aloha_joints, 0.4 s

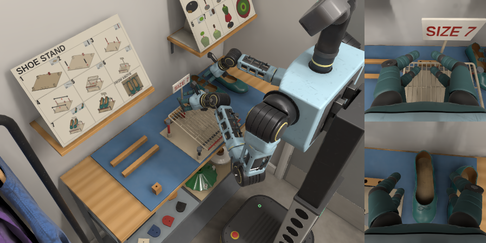R joints 21 6 -13 76 6 -60 97, 628 -189 118, 59 6 -81, 10 -99 0, 93, tips 19 -55 131, 19 55 131, -19 55 131, -19 -55 131. L joints -1 3 -30 110 -30 -58 125, 537 89 212, 85 2 -53, 2 -100 -1, 21, tips 19 18 130, 19 -19 131, -19 -18 131, -19 19 131. Torso joints 870. Base. Camera -184 835 1253, 46 -47 -75, -73 -68 -2
[-0.022, 0.045, -0.518, 1.921, -0.524, -1.012, 2.185, 0.19, 0.019, 0.018, 0.130, 0.019, -0.019, 0.131, -0.019, -0.018, 0.131, -0.019, 0.019, 0.131, 0.373, 0.099, -0.232, 1.331, 0.103, -1.045, 1.685, 0.83, 0.019, -0.055, 0.131, 0.019, 0.055, 0.131, -0.019, 0.055, 0.131, -0.019, -0.055, 0.131, 0.870, 0.000, 0.000, 0.000]

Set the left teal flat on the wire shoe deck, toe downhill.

[-0.100, 0.222, -0.299, 2.088, -0.257, -1.098, 2.115, 0.19, 0.019, 0.018, 0.130, 0.019, -0.019, 0.131, -0.019, -0.019, 0.131, -0.019, 0.019, 0.131, 0.404, 0.087, -0.236, 1.226, 0.103, -0.976, 1.679, 0.83, 0.019, -0.055, 0.132, 0.019, 0.055, 0.131, -0.019, 0.055, 0.131, -0.019, -0.055, 0.131, 0.870, 0.000, 0.000, 0.000]
